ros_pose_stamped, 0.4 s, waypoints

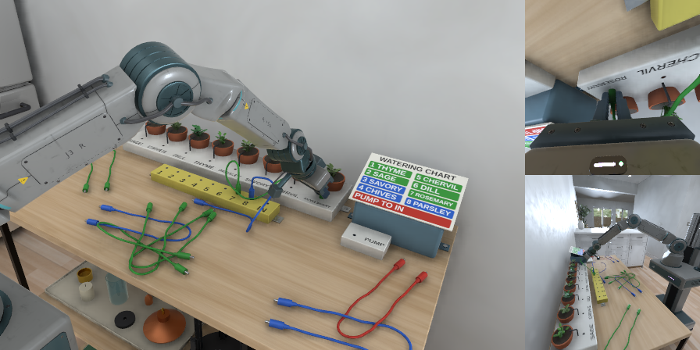R 785 -283 55, 60 -20 -78, 33 94 1, 13. Base. Camera -76 -588 625, 75 42 -51, 51 -86 4
pose: {position: {x: 0.7853, y: -0.2828, z: 0.0552}, orientation: {x: 0.160, y: 0.929, z: -0.052, w: 0.329}}
gripper: {position: 0.0127}
base: {forward: 0.0000, left: 0.0000, turn_left: 0.000}

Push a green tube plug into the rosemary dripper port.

pose: {position: {x: 0.7846, y: -0.2821, z: 0.0570}, orientation: {x: 0.159, y: 0.928, z: -0.054, w: 0.333}}
gripper: {position: 0.0277}
base: {forward: -0.0001, left: 0.0000, turn_left: 0.000}
